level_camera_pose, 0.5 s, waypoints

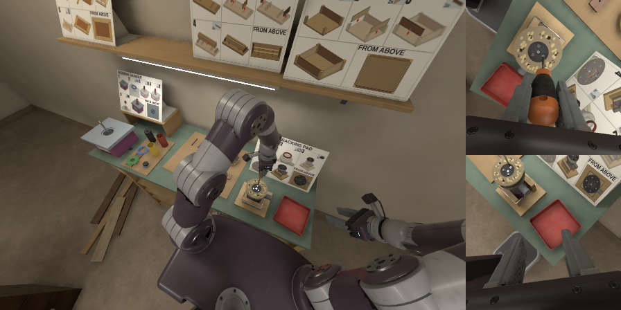R 383 596 171, -29 82 49, 87 1 50, 50. L 140 641 395, 1 100 1, -3 -1 100, 33. Base. Camera 972, 0 80 61, 100 0 0
R596649293471582549587501550050 L535660349501600501497499600033 B500500500

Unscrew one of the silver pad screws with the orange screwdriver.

L535660348501600501589499545000
